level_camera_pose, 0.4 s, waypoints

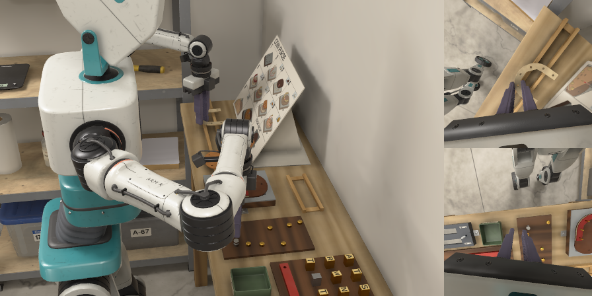R 35 860 1027, 0 100 0, 10 0 99, 22. L -63 914 1655, 0 100 0, 63 0 77, 17. Base. Camera 957, 0 53 85, 100 0 0
R509715507500600500510500599022 L484728664500600500563500577017 B500500500

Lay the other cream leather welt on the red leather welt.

L486720650500600500563500577000
